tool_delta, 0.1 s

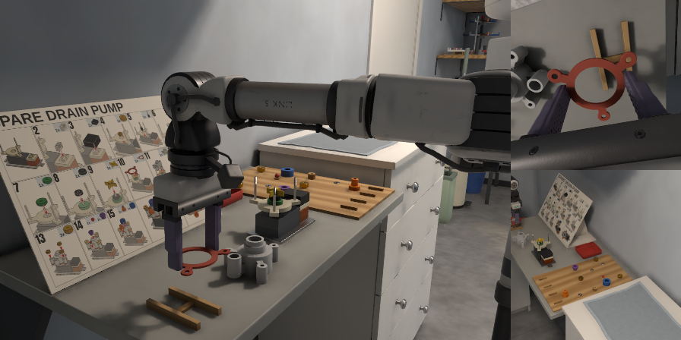R -87 283 604, -2 100 0, -58 -1 -81, 67. Base. Camera 363, 0 26 97, 100 -1 0

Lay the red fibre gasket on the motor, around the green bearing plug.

R491453474501501499491
